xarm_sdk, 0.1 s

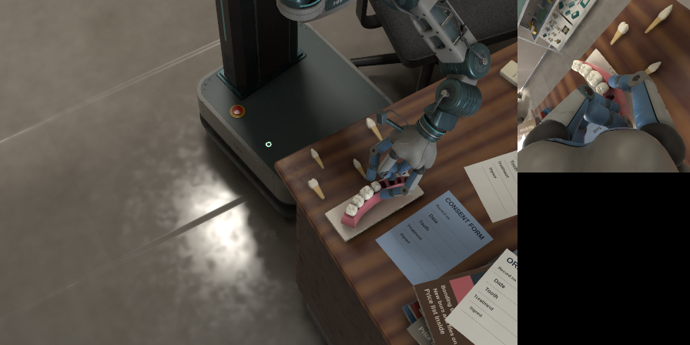R 575 -239 72, -9 -65 -76, 11 75 -65, 0, tips 0 22 128, 24 0 158, 0 -18 96, -24 0 158. Base. Camera 1132 -944 1737, -39 27 -88, 62 78 -3
arm.set_servo_cartesian([575.0, -239.2, 71.5, -139.1, 0.2, 172.1])
arm.set_gripper_position(0)
arm.move_thumb(0.0, 21.8, 128.0)
arm.move_index(24.0, 0.0, 157.8)
arm.move_middle(0.0, -18.2, 95.5)
arm.move_ring(-23.9, 0.0, 157.7)
base.move(0.0, 0.0, 0.0)

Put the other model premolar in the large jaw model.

arm.set_servo_cartesian([575.2, -239.2, 76.4, -139.0, 1.7, 171.6])
arm.move_thumb(0.0, 28.8, 120.8)
arm.move_index(24.0, 0.0, 158.4)
arm.move_middle(0.0, -22.8, 96.4)
arm.move_ring(-23.8, 0.0, 158.3)
